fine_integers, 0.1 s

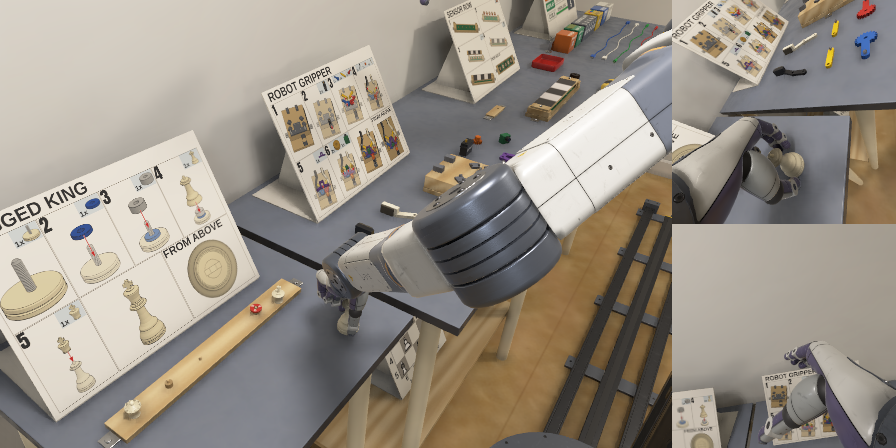R 576 -46 491, 39 65 -66, 91 -39 15, 96, tips 15 -12 123, 21 106 124, 4 106 125, -13 107 122, -28 104 102. L 446 301 30, 0 0 -100, -65 76 0, 43, tips 15 -18 124, 24 -75 125, 7 -76 125, -10 -40 66, -21 -40 59. Camera 81 928 719, 44 -69 -57, -83 -56 3
57620,-4613,49112,-21167,-14936,-10789,9600,1493,-1202,12307,2112,10563,12425,394,10632,12533,-1255,10667,12163,-2813,10436,10223,44592,30074,2953,10905,-29451,-66,4269,1514,-1800,12432,2380,-7529,12507,671,-7609,12534,-954,-4038,6570,-2098,-3951,5925

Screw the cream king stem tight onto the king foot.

57600,-4618,49098,-21168,-14935,-10791,9600,1492,-1200,12307,2113,10562,12425,393,10631,12533,-1256,10666,12164,-2814,10435,10224,44556,29925,3053,13061,-28569,71,4249,1571,-1746,12462,2383,-7529,12505,673,-7589,12529,-959,-4036,6574,-2162,-3958,5868
